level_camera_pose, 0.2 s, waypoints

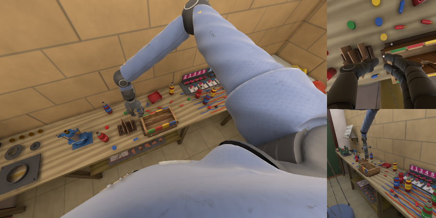R -207 778 451, 1 100 0, 100 -1 8, 12, tips 0 -18 176, 15 17 178, -15 16 178. Base. Head -15 57. Camera 1735, 0 84 54, 100 0 0
R448695363501600500600499508012t500500500i500500500m500500500 B500500500 E500500

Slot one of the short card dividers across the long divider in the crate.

R434695362500600500594500535012
